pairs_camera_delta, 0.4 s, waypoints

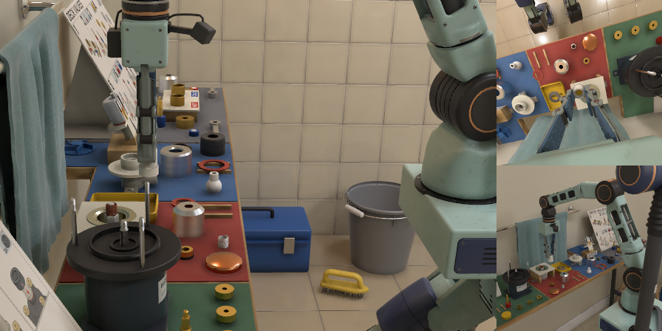R -145 -31 1081, -4 93 35, 8 36 -93, 24. Base. Camera 521, 3 -93 -36

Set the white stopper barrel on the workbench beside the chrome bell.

position x=+81 y=-8 z=+44 rotation rx=+0.1 ry=+0.1 rz=-0.4 grip=-24
